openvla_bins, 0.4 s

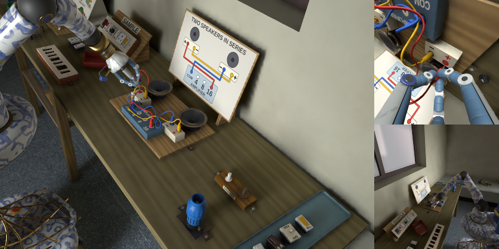R -199 -170 1331, 61 62 50, -32 -38 87, 7, tips 0 -8 146, 10 6 147, -9 12 146. Base. Camera 850, 8 -75 -65

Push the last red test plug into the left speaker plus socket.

130 133 130 128 130 126 0 128 128 128 128 128 128 128 128 128 128 128 128
